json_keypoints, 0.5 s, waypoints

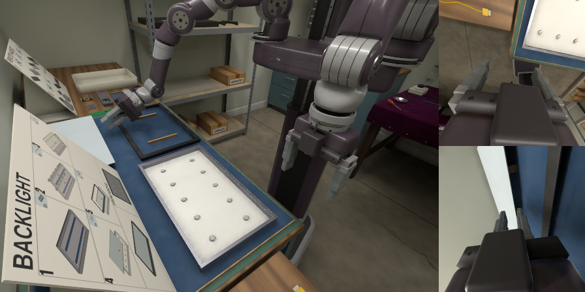R 527 -562 883, 85 -24 -47, -45 12 -88, 24. L 464 157 1012, 0 2 -100, -26 -97 -2, 94. Base. Camera 841 212 1306, -66 -50 -57, -63 78 5
{"right": {"points": [424.8, -533.3, 938.6, 536.9, -564.2, 901.8, 517.2, -558.9, 863.3]}, "left": {"points": [463.6, 154.7, 1131.5, 449.2, 101.7, 1010.6, 478.9, 211.8, 1012.5]}, "base": [0.0, 0.0, 0.000]}

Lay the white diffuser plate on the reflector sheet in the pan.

{"right": {"points": [444.7, -538.0, 928.1, 557.1, -569.1, 892.1, 537.7, -563.9, 853.5]}, "left": {"points": [463.6, 154.9, 1131.5, 449.2, 101.9, 1010.6, 478.8, 211.9, 1012.5]}}
